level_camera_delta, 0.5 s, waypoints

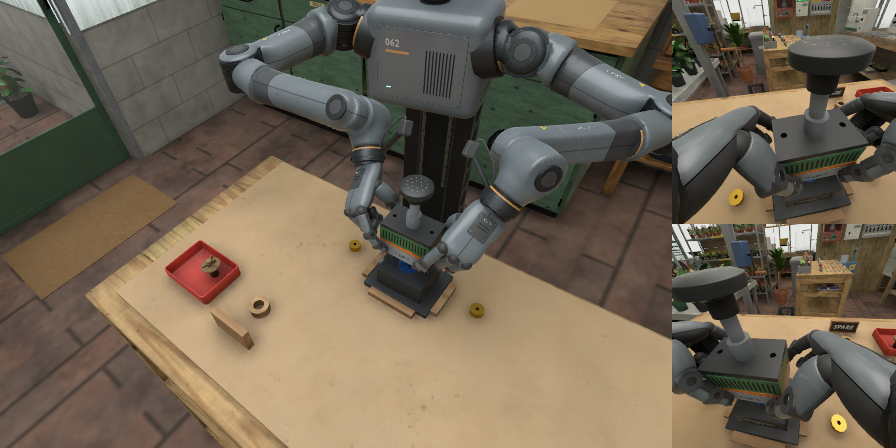R 51 586 529, 49 78 -40, -70 7 -71, 35, tips 17 11 124, 26 79 125, 6 45 64, -14 43 57. L 115 587 477, -44 85 30, 49 -6 87, 36, tips 17 -9 124, 26 -77 125, 6 -45 64, -14 -42 57. Base. Camera 1575, -6 72 69, 100 8 0

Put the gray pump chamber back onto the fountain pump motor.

R500503501500500500485t502518498i498481496m500500500r500500500 L500502500500500500485t502480498i498517496m500500500r500501500 B500500500
